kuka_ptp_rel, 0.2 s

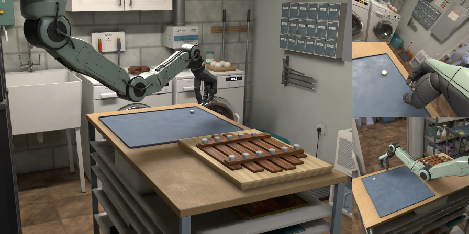R joints -27 50 65 2 -78 -3, 763 378 97, -1 0 -100, 86 50 -1, 26, tips 20 34 148, 31 78 150, 8 79 150, -13 49 80. Torso joints 620. Base. Camera 27 -1492 568, 30 92 -27, 95 -31 0

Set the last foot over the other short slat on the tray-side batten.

PTP_REL {A1 -4.42, A2 2.61, A3 -5.67, A4 -4.83, A5 3.01, A6 6.70}
GRIP(25.4)
